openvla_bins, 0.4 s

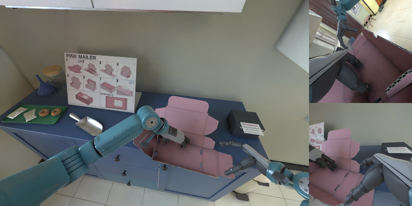R 281 216 514, -73 37 57, 21 -68 71, 96, tips 15 -12 123, 21 106 124, 4 106 125. L 89 185 592, 7 56 83, -98 -12 16, 61, tips 12 -9 125, 20 -86 126, 4 -85 125. Base. Head 10 44. Camera 1362, 0 -72 -69

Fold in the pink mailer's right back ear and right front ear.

124 117 160 127 137 135 211 128 137 129 128 116 129 128 119 128 128 128 128 128 128 128 158 127 146 130 128 116 129 128 122 128 128 128 128 128 128
